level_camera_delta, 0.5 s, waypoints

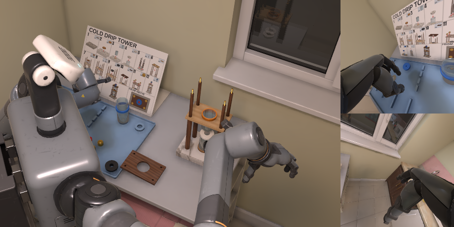R 284 977 733, 0 100 0, 92 0 40, 96, tips 17 -13 122, 29 106 123, 6 107 125, -18 107 121. L -306 1347 1373, 1 100 0, 44 -1 -90, 15, tips 17 -25 124, 25 -68 125, 6 -44 75, -13 -40 67. Base. Camera 2315, 2 72 69, 100 -3 0

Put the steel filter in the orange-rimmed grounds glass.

R500500500 L338596583501493501501t499500500i501500500m500500500r500500500 B500500500
